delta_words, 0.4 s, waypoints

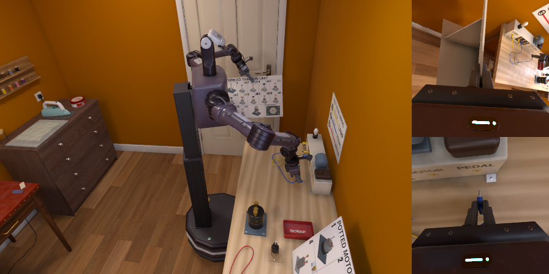R 390 1041 1044, 30 95 -7, -22 0 -98, 10. L 258 793 1840, 49 74 -47, -8 -50 -86, 3. Base. Camera 1095, -6 56 83, 99 11 0

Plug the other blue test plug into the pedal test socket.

R right 31 up 1 near 7 tipright 1 close 10 L up 1 tipaway 0 close 3 B500500500
